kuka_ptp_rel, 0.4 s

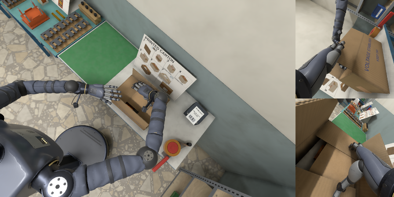R joints 82 43 -98 65 127 -58 -71, 614 -237 977, 0 0 -100, 20 98 0, 96, tips 15 -36 106, 21 129 107, 4 130 109, -13 131 104, -31 125 83. L joints 29 25 -53 110 41 -26 -25, 500 -84 1018, 55 -48 -68, -9 78 -62, 30, tips 56 -104 74, 27 -144 96, 5 -153 102, -18 -145 97, -40 -123 85. Torso joints 785. Base. Camera 314 -335 1969, 30 6 -95, 56 -82 13

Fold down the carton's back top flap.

R: PTP_REL {A1 -0.13, A2 -0.27, A3 0.08, A4 -0.60, A5 0.16, A6 -0.22, A7 -0.29}
L: PTP_REL {A1 9.32, A2 -0.73, A3 -9.54, A4 -14.73, A5 11.22, A6 13.12, A7 -8.17}
L: GRIP(29.3)
L: SET_middle({middle_x -0.6, middle_y 1.0, middle_z 0.9})
